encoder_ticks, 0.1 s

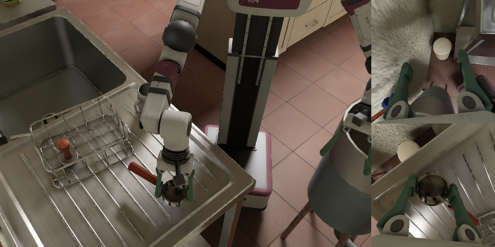R joints 70 19 6 -160 59 -6, 658 -212 71, 31 0 -95, -2 -100 0, 68. L joints 20 33 97 -134 72 -12, 534 225 122, 62 -28 -73, -39 -92 2, 100. Torso joints 862. Camera 1109 -124 896, -64 -8 -76, -13 99 0
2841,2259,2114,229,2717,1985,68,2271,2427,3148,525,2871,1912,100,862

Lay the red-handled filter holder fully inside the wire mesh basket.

2861,2259,2071,232,2694,1976,59,2268,2427,3149,525,2869,1911,100,864
